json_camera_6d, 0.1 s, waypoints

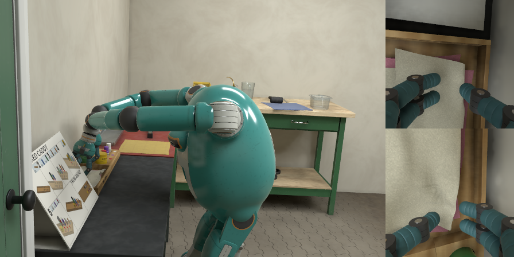R -489 149 1946, -34 92 20, -94 -33 -7, 22, tips 0 -20 145, 12 19 147, -12 19 147. L -484 190 1776, -34 94 2, -94 -34 -8, 22, tips 0 20 146, 12 -19 147, -12 -19 147. Base. Camera 1461, 5 -97 -22
{"right": {"position": [-0.489, 0.149, 1.946], "rotation": [-0.001, 0.215, -0.977, -0.940, -0.333, -0.073], "gripper": 0.022, "thumb": [0.000, -0.020, 0.145], "index": [0.012, 0.019, 0.147], "middle": [-0.012, 0.019, 0.147]}, "left": {"position": [-0.484, 0.190, 1.776], "rotation": [0.067, 0.040, -0.997, -0.939, -0.337, -0.077], "gripper": 0.022, "thumb": [0.000, 0.020, 0.146], "index": [0.012, -0.019, 0.147], "middle": [-0.012, -0.019, 0.147]}, "base": [0.000, 0.000, 0.000]}

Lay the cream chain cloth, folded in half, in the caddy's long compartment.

{"right": {"position": [-0.459, 0.101, 1.937], "rotation": [0.000, 0.215, -0.977, -0.941, -0.332, -0.073], "gripper": 0.030, "thumb": [0.000, -0.024, 0.145], "index": [0.012, 0.023, 0.147], "middle": [-0.012, 0.023, 0.147]}, "left": {"position": [-0.455, 0.143, 1.766], "rotation": [0.065, 0.045, -0.997, -0.938, -0.337, -0.076], "gripper": 0.030, "thumb": [0.000, 0.024, 0.146], "index": [0.012, -0.023, 0.147], "middle": [-0.012, -0.023, 0.147]}, "base": [0.000, 0.001, 0.000]}
